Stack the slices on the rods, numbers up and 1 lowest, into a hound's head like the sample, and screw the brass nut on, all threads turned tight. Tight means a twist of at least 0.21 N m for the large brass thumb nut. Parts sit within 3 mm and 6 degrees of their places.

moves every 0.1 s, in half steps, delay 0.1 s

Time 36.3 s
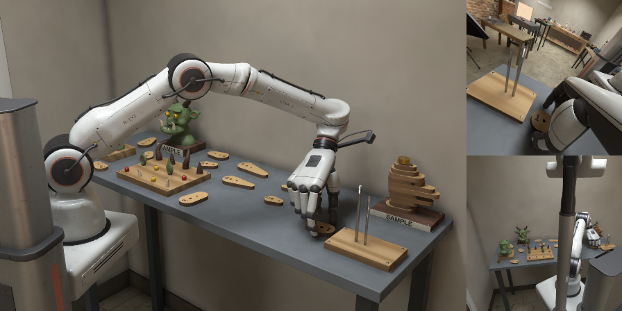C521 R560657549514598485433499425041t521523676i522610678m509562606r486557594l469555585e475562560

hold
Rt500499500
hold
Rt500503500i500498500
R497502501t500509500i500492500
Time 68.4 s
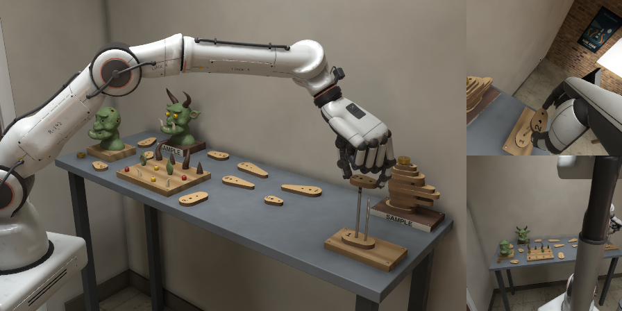C521 R577614527509599511575500434040t521523676i522606678m509564592r486559582l469559574e441550521

R496504499
hold
R498498499
hold
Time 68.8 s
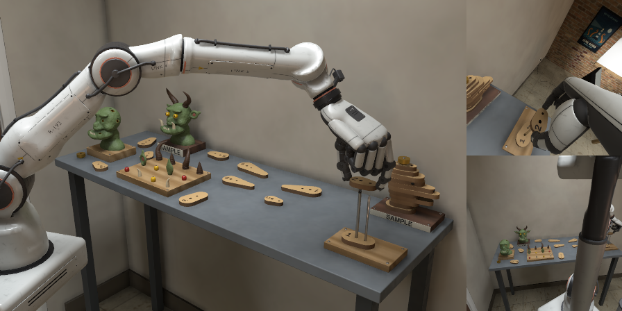C521 R577615527509599511575500434040t521523676i522606678m509564592r486559582l469559574e441550521

hold
R497506501498502499500
R497514501
R497522501
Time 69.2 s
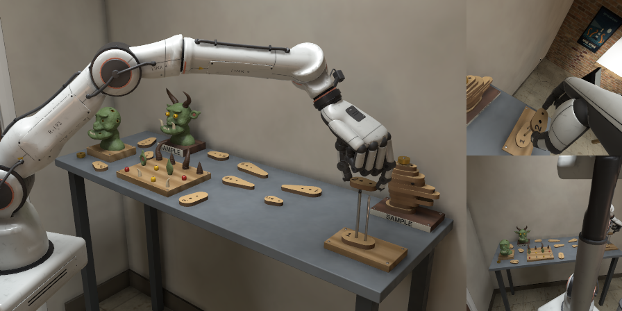C521 R577616527509599510575500433040t521523676i522606678m509564592r486559582l469559574e441550521

R498524499
R497530501
R497534501503500499500
R495544497509500494500
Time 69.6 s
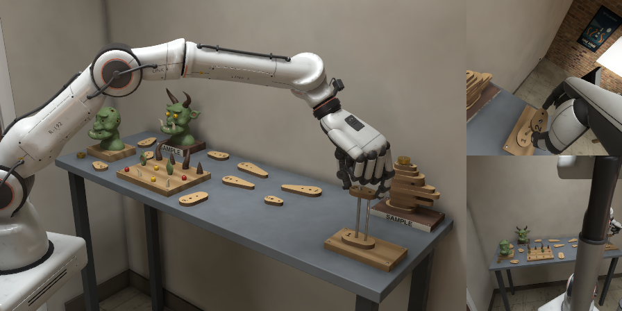C521 R577621527510599510574500433040t521523676i522606678m509564592r486559582l469559574e441550521

R495550494515500486500
R492558494522500479500
R492562494523500477500
R492566497517502485500
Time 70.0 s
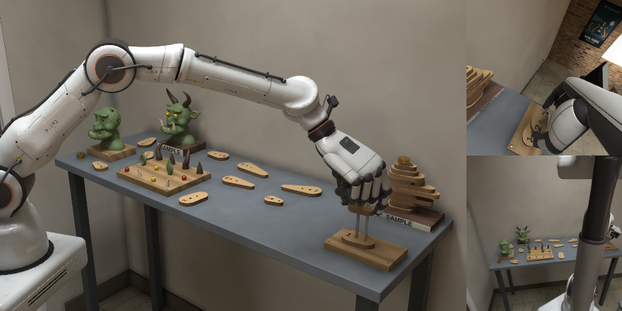C521 R577635526520595522575500433040t521523676i521606678m509564592r486559582l469559574e437546518

R496560499
R497546501501500498500
R496544499t498506500r500501500
R497526501i500492499
